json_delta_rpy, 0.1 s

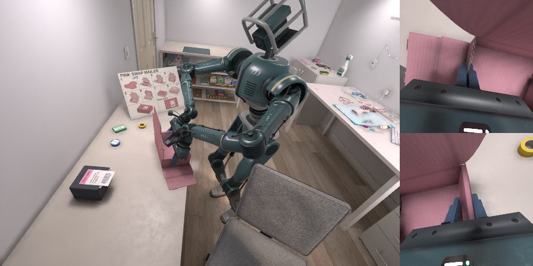R 529 -51 849, 68 3 -73, 4 -100 0, 28. L 530 149 846, 35 1 -94, 1 -100 0, 3. Base. Camera 682 791 1551, -31 -73 -61, -94 32 10

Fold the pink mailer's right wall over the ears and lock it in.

{"right": {"position": {"x": -0.3, "y": -3.1, "z": 1.7}, "rotation": {"roll": 0.4, "pitch": -0.1, "yaw": -0.1}, "grip": 0.17}, "left": {"grip": 0.04}}
